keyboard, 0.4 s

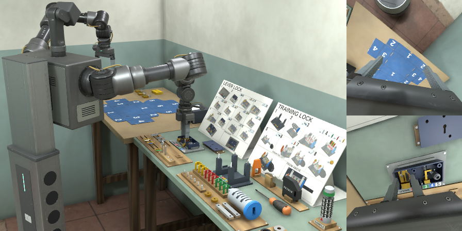R 58 763 2016, 0 100 -1, 41 0 -91, 31. L -380 521 2410, 0 100 0, -77 0 64, 110. Base. Camera 1609, 0 31 95, 100 0 0

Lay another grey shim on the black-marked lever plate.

R> a4 r20 x3
